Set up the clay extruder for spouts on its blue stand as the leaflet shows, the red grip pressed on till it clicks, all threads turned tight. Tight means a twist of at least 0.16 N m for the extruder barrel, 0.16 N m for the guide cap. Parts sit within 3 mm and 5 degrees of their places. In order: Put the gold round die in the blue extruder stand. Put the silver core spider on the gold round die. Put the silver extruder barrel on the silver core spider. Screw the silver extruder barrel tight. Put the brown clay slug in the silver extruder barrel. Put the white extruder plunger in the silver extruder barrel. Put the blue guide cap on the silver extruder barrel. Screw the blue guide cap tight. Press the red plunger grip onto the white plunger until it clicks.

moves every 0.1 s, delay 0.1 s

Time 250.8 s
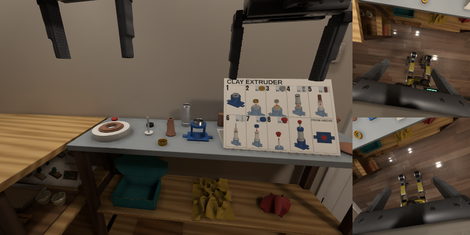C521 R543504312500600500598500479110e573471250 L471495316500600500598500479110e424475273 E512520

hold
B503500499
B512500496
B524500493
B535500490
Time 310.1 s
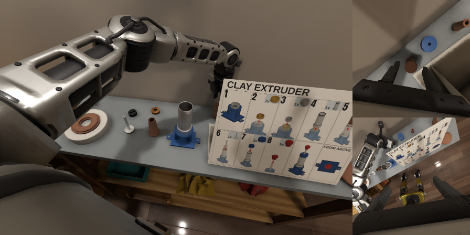C550 R560494305500600500591500458110e576462239 L553604366518598510549500413059e482529329 E524549

hold
L500501500e502497500
L499509499
L499515498
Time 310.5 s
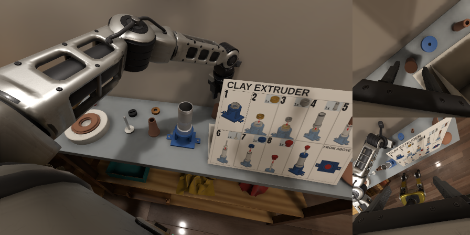C550 R560494306500600500591500458110e576462239 L553605366518598510548500412059e482530329 E524549

L499516498
L500511500
L500505500
hold
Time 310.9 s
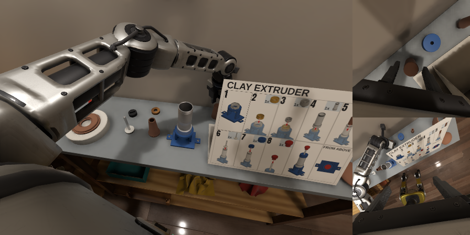C550 R560494305500600500591500458110e576462239 L552610366518598510548500412059e483533328 E524549

hold
L500500500500500500475
hold
hold
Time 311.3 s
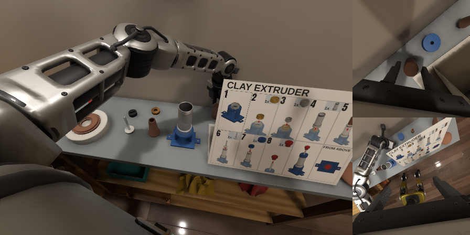C550 R560494305500600500591500458110e576462239 L552610366518598510548500412037e483533328 E524549

hold
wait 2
L500492500500499500500
L498484500500497500500
L490481502500494500500
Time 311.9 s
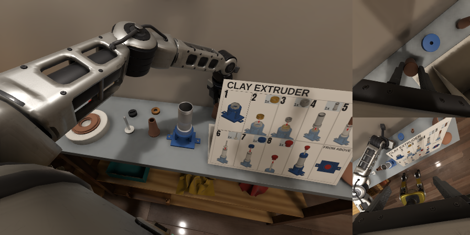C550 R560494305500600500591500458110e576462239 L552608366518598510549500413037e482532328 E524549

L480481501500491500500
L468480501e467474508
L459476501
L455471497
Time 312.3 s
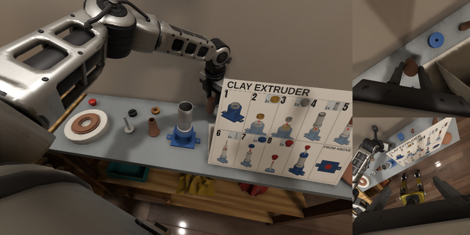C550 R560494305500600500591500458110e576462239 L539598366517598512557500418037e468520332 E524549

L457465492499501501500
L462459484
L469454477500500500500e460470491
L476453470500499500500e465469487
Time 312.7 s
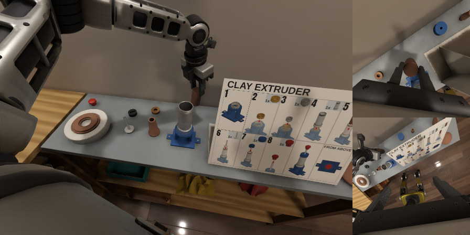C550 R560494305500600500591500458110e576462239 L524583361517598511556500417037e452511332 E524549

L481455463e471473486
L485459460e476477486
L488464460e481479486
L492472465
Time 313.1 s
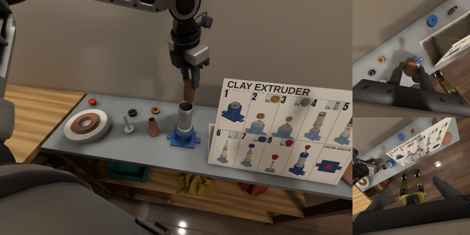C550 R560494305500600500591500458110e576462239 L516563344516598512557500418037e436497324 E524549

L495481472499499500500
L497492482
L498501490
hold
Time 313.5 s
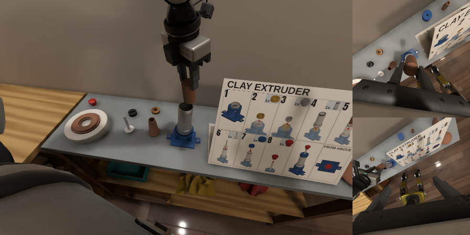C550 R560494305500600500591500458110e576462239 L514559335516598511558500418037e433495322 E524549

L500501499
hold
hold
L500506500
L500513500
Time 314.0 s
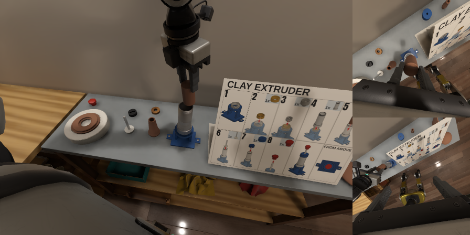C550 R560494305500600500591500458110e576462239 L514559335516598511558500418037e433495322 E524549

L500517500
L500517500
L499523499
L500527500
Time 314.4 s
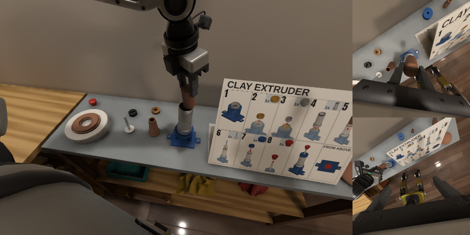C549 R560494305500600500591500458110e576462239 L514565335517598512558500418037e434498324 E524549

L500528500e507507505
L500528500500500501507e507505504
L500532500
L501523500
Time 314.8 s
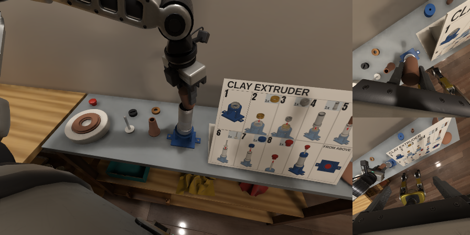C549 R560494305500600500591500458110e576462239 L514572335517598513558500419038e435499325 E524549

L501516500499500501506
hold
hold
hold
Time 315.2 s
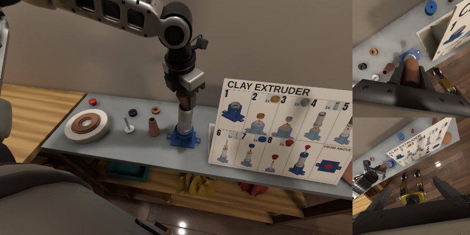C549 R560494305500600500591500458110e576462239 L513575335516598512558500419037e436500326 E524549

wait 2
L502503501
L502500501
hold
L501500501
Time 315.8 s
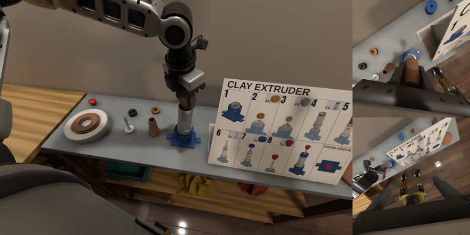C550 R560494305500600500591500458110e576462239 L513575335516598512558500419037e436500326 E524549

L501502501
L501504500
L501507500
L501509501
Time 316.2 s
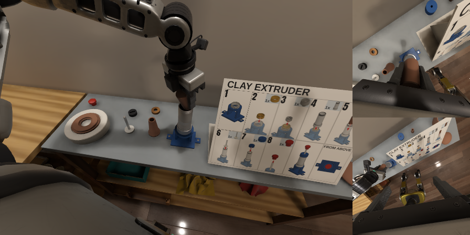C549 R560494305500600500591500458110e576462239 L514575335517598512558500419037e436500326 E524549

hold
hold
hold
L501507501
L501506501
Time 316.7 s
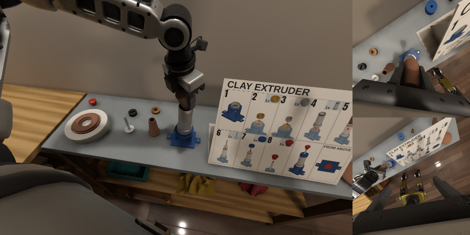C549 R560494305500600500591500458110e576462239 L513575335517598512558500419037e435501326 E524549

L502502501499501501500
L502499501
L502498501
hold
hold
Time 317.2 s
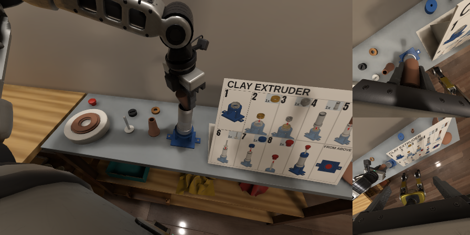C550 R560494305500600500591500458110e576462239 L514575335516598511557500418037e436500326 E524549

hold
L500491500
L500483501
L498485507497500503500
